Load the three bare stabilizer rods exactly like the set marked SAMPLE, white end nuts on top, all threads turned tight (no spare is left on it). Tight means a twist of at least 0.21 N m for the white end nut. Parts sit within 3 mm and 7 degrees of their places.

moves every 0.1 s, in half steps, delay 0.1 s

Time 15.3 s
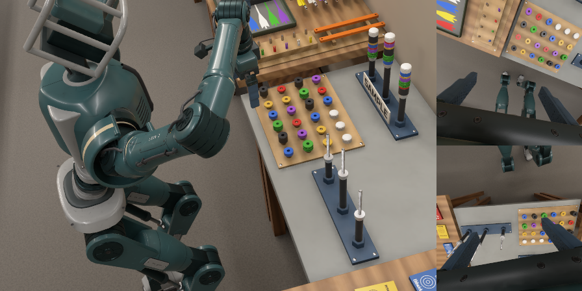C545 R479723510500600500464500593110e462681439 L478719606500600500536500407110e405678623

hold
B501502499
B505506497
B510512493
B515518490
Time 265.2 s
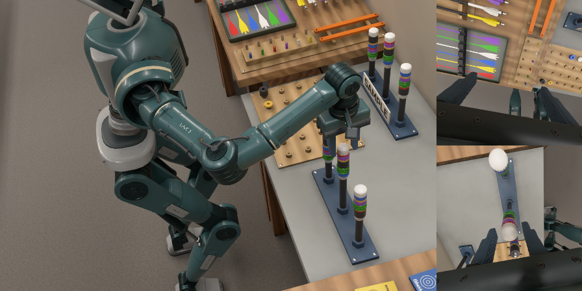C545 R533752481500600500404500471044e467721454 L504719670500600500521500402110e431682681

R501466524500472500500
R504480554500460500500
R508496584500450500500
R508510606500438500500
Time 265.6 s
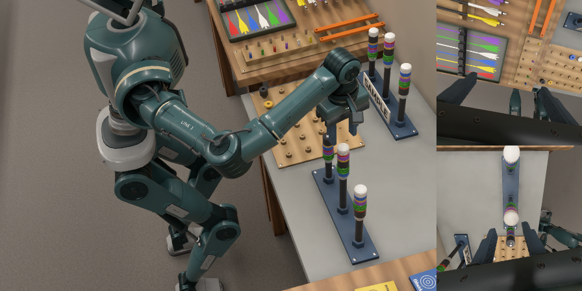C545 R533746487500600500412500453044e470719457 L504719670500600500521500402110e431682681

R508520619500428500500
R508540619500424500500
R509558610500426500500e537512544
R507574602502426500500
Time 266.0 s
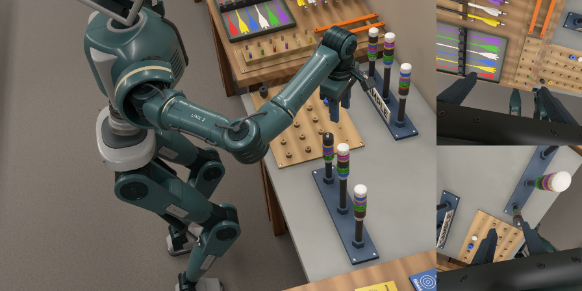C545 R535751511500600500447499415044e480719467 L504719670500600500521500402110e431682681

R506582599502426500500
R506586597502426500500
R508584596502426498500
R508584596502426498500
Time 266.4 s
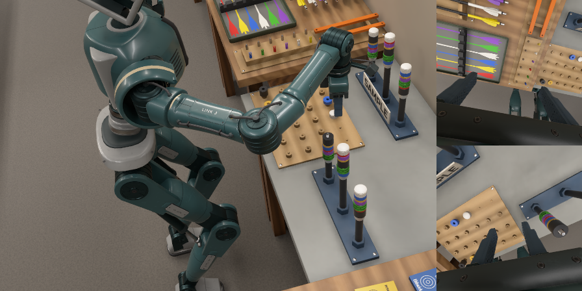C545 R537765530499600500493500400044e487725478 L504719670500600500521500402110e431682681

R506584597500426500500
R506584597500426500500
R508582594502426498500
R508576586502432498500
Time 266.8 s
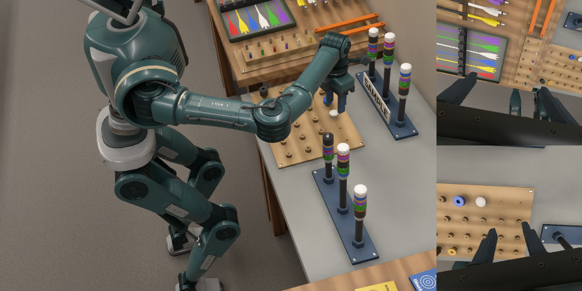C545 R538786554499600499553500415044e494732494 L504719670500600500521500402110e431682681

R506568576502442498500
R504548554502458498500
R502530534500474500500
R503512514500488500500
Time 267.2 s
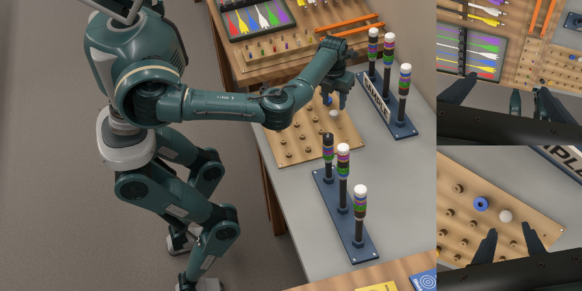C545 R539799569500600500583500444044e496739509 L504719670500600500521500402110e431682681

hold
R502500498
hold
hold
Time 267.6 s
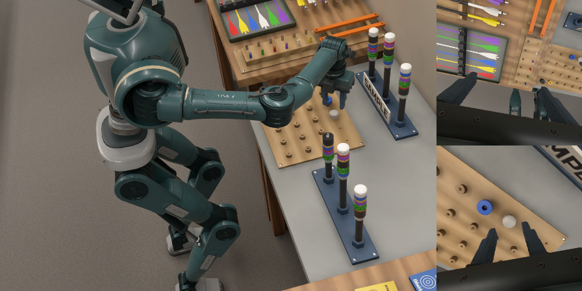C545 R540802572499600500587500451044e496739512 L504719670500600500521500402110e431682681

hold
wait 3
R500512500
R500526500
R500542500
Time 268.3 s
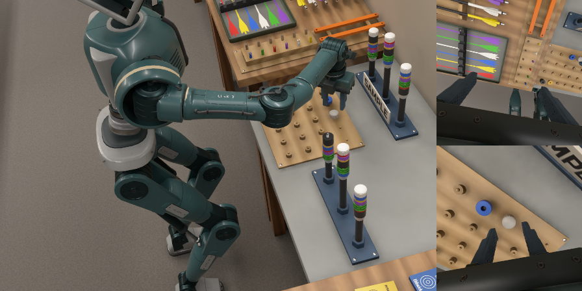C545 R540804572499600500587500451044e496740512 L504719670500600500521500402110e431682681

R500548500
R500538500
R500522502
R500510500
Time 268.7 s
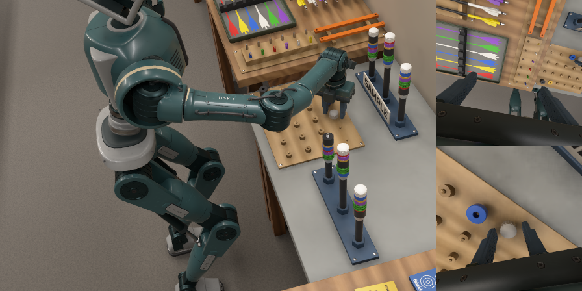C545 R540812572499600500587500451044e495744513 L504719670500600500521500402110e431682681

hold
hold
R500500500502500500471
hold
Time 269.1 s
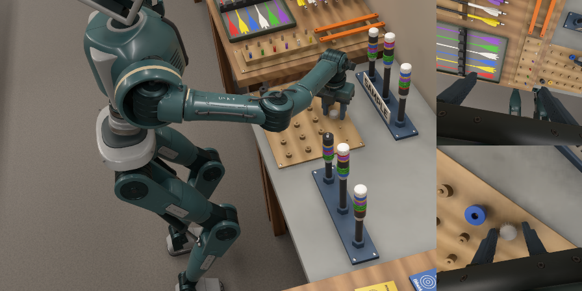C545 R540813572500600500587500451044e495745513 L504719670500600500521500402110e431682681

hold
hold
hold
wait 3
R500486502500496500500
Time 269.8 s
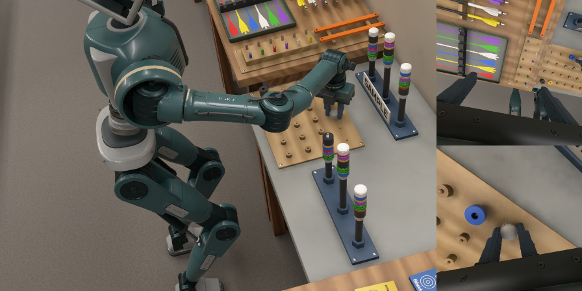C545 R540813572500600501587501451028e495745513 L504719670500600500521500402110e431682681

R500470500500488500500
R498452490500470498500
R497440476500450498500
R495432450500432500500
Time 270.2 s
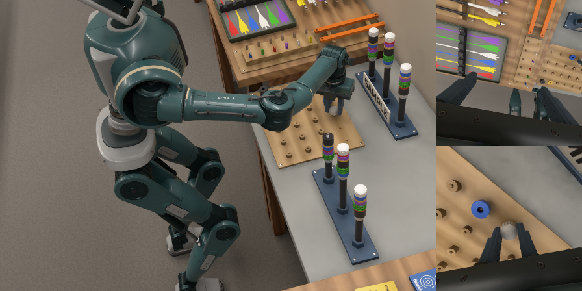C545 R540807571500600500592500461028e496742511 L504719670500600500521500402110e431682681

R491432429500420500500
R488432415500412500500
R487430411500410500500
R489428410498410500500
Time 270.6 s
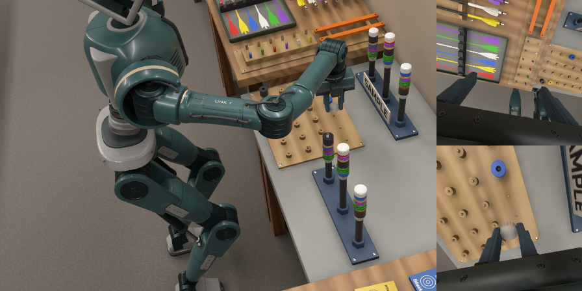C545 R538794560500600501600499509028e494734496 L504719670500600500521500402110e431682681

R489428410498408498500
R487428411500408500500
R487428409500408500500
R488430407498408500500
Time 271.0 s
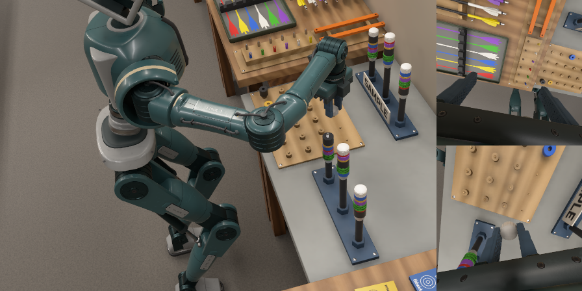C545 R535777538500600501565499576028e488727479 L504719670500600500521500402110e431682681

R488436407498408498500
R489454408498414500500
R488474415498426500500
R492492436500448500500
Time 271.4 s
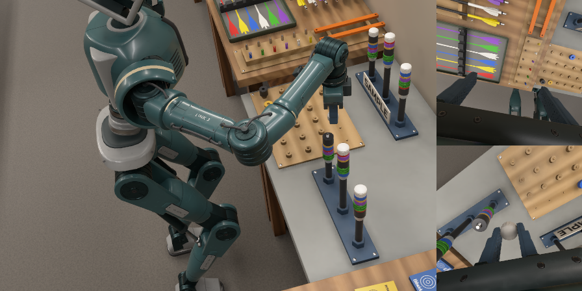C545 R532764518500600500504500600028e479723466 L504719670500600500521500402110e431682681

R496498460500468500500
R499502482498484500500
hold
hold
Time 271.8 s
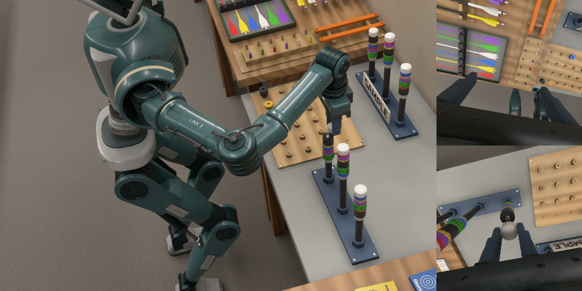C545 R531763509500600500476500597028e475723461 L504719670500600500521500402110e431682681

hold
R498500500
R494502499
R489504498
R489504498
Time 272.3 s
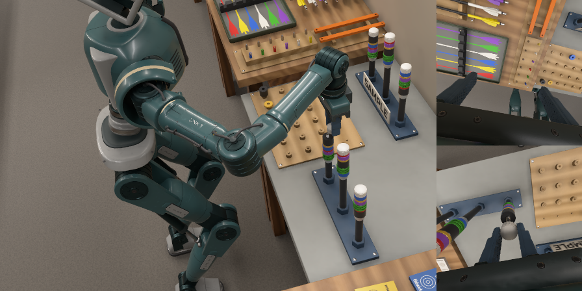C545 R531763509500600500476500597028e474723461 L504719670500600500521500402110e431682681

R489504498e490494492
R489504498
R492504500
R496508501
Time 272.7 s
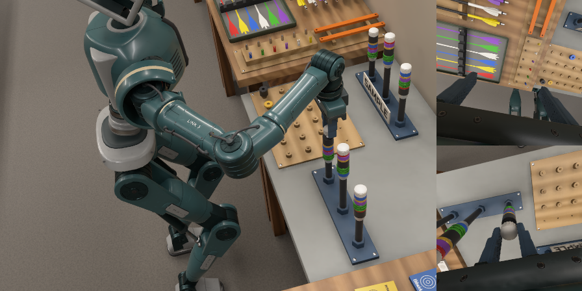C545 R528764508500600500476500597028e473723459 L504719670500600500521500402110e431682681

R500508500
R500508500
R500508500
R500508500
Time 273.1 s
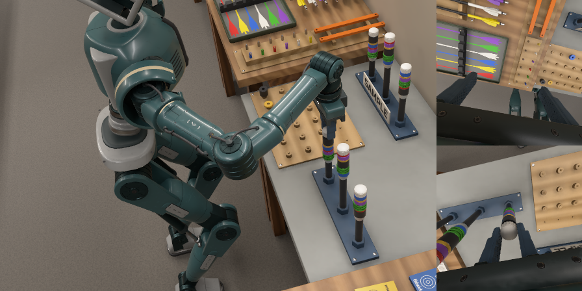C545 R528765508500600500476500597028e472723459 L504719670500600500521500402110e431682681

R500508500
R500500500
hold
hold
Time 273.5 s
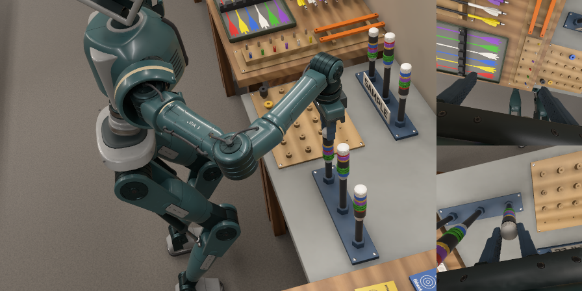C545 R527766508500600500476500597028e472723459 L504719670500600500521500402110e431682681

hold
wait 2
R500500500502506500500
R502500498502542500500
R502502498502582500500
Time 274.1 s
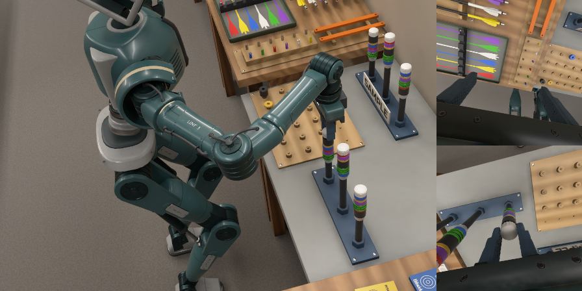C545 R528766508500600500481500598028e472723459 L504719670500600500521500402110e431682681

R502502498502602502500
R502502498502604502500
R502502498502604500500
R501502496502604500500
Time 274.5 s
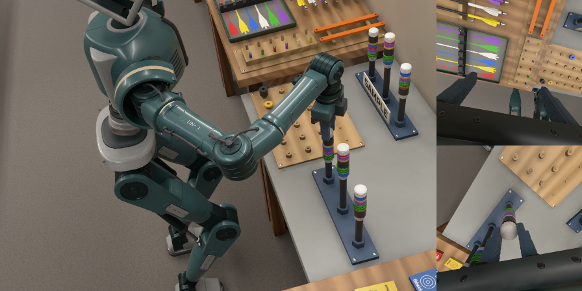C545 R527766508500600500552500585028e472724459 L504719670500600500521500402110e431682681

R501502496502604500500e495492497
R501502496502604500500
R501502496500604500500
R499502496500604502500
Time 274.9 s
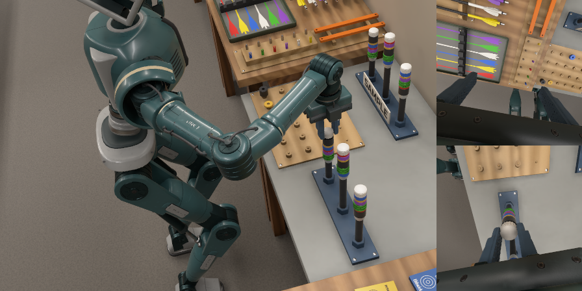C545 R527766508500600500597500524028e472723458 L504719670500600500521500402110e431682681

R499502496500604502500
R499502496500604502500
R499502496500604502500
R499502496500606502500
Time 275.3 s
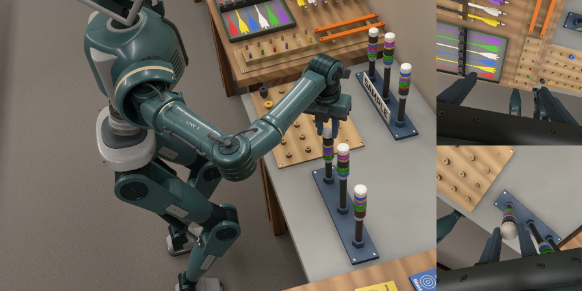C545 R527766508500600500591500459028e471724458 L504719670500600500521500402110e431682681

R499502496500604502500e498494498
R497502496502604502500
R497502496503604504500
R498502498503604504500
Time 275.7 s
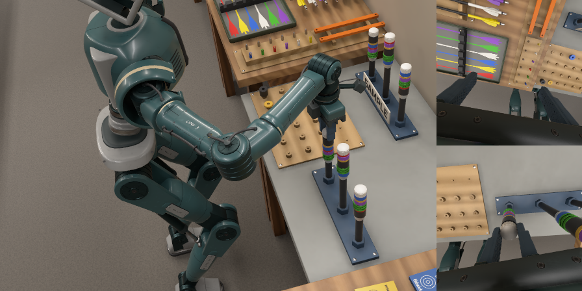C545 R527766508501600500526500404028e471723458 L504719670500600500521500402110e431682681

R498500498500604502500
R498500498500604502500
R498500498502604502500
R498500498502604502500e498496498
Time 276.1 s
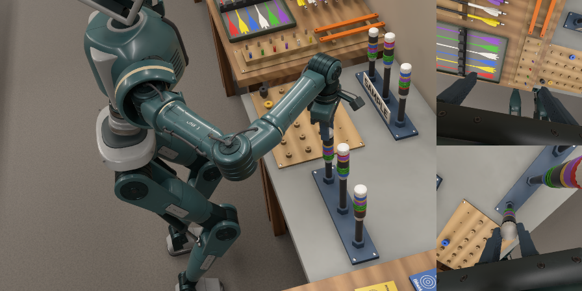C545 R527766508501600500451500413028e472723458 L504719670500600500521500402110e431682681

R498500498502604502500
R500500498502604502500
R500500498502604502500
R500500498500604502500e498494498
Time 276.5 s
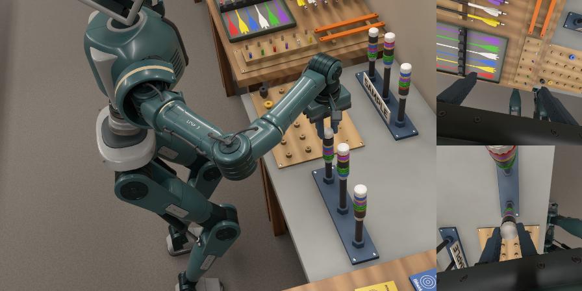C545 R527766508500600500404500472028e472723458 L504719670500600500521500402110e431682681

R500502498500604502500
R500502500500598502500
R500500500500560502500
hold
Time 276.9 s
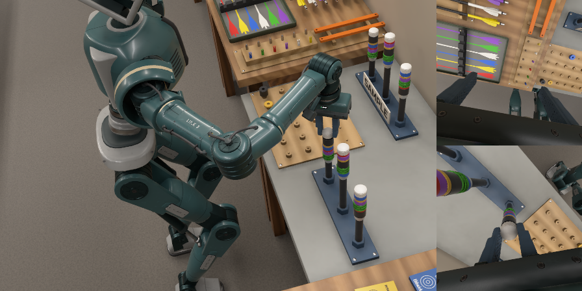C545 R527766508501600500409501542028e472722458 L504719670500600500521500402110e431682681

R498500500502502502500
hold
R498500500500500502510
R498500500500492502509
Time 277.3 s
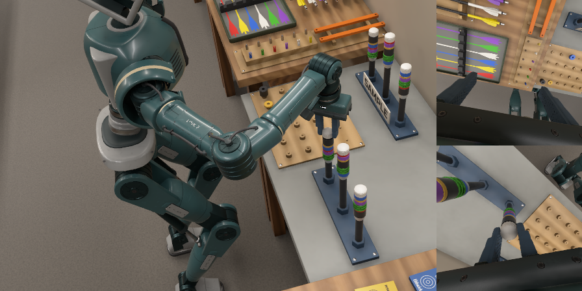C545 R527766508501600500411501545029e472722458 L504719670500600500521500402110e431682681

R500500500500476502500
R502500498500444500500
R500500500500412500500
R500500500500398500500
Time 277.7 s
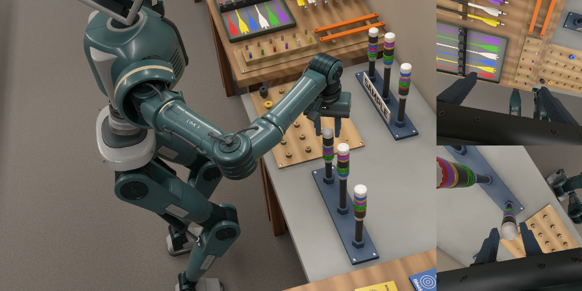C545 R527766508500600500401500517037e472723459 L504719670500600500521500402110e431682681

R500500500500394500500
R500500498500394498500e498498498
R500500498500394498500
R500500500500394498500
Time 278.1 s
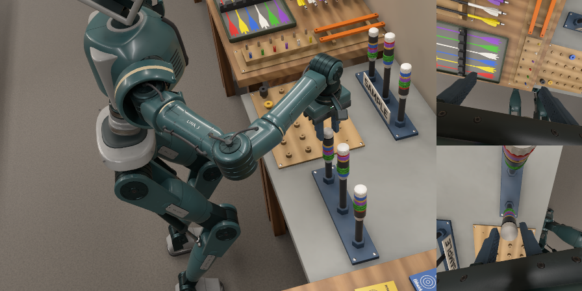C545 R527766508500600500419500442037e472723459 L504719670500600500521500402110e431682681

R500502500500394500500
R500500500500392500500
R500500498500394498500e495494497
R500500498500394498500
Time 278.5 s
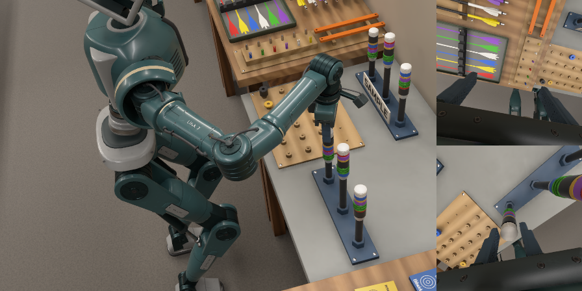C545 R527766508499600500476500403037e472724459 L504719670500600500521500402110e431682681

R500498500500394498500
R500500500500394500500
R500502498500394500500
R500500500500394498500
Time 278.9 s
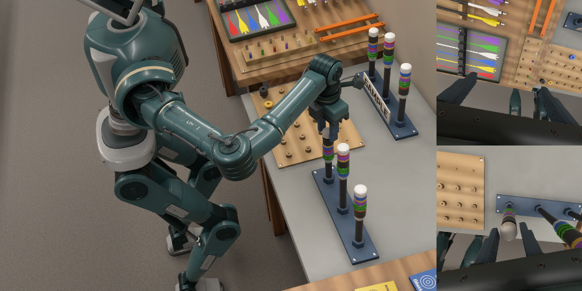C545 R527766508500600500561500420037e472723458 L504719670500600500521500402110e431682681

R500500500500394498500
R500500500500394500500e498496498
R502500500500394500500
R500500500500394498500
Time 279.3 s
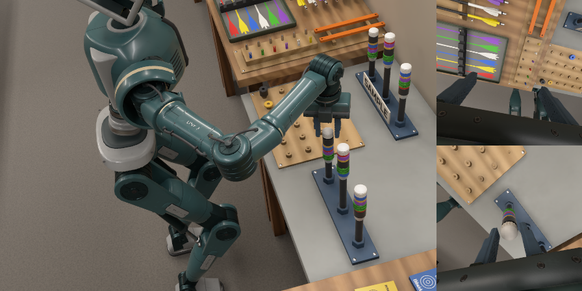C545 R527766508500600500599500488037e472723458 L504719670500600500521500402110e431682681

R500500500500394498500
R500500500500394498500
R500500500500396500500
R500500500498394500500
